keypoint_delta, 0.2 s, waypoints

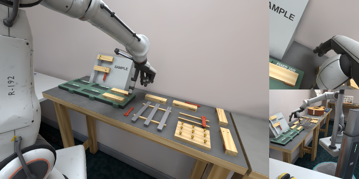R 39 315 712, -11 99 6, 52 0 86, 136, tips 22 -16 175, 34 148 177, 9 149 178, -14 57 94, -30 55 85. Base. Camera 392, 3 42 91, 100 -6 0

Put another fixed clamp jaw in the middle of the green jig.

R513499501522502484474500508t500500500i500500500m500499500r500500499l500500500 B500500500
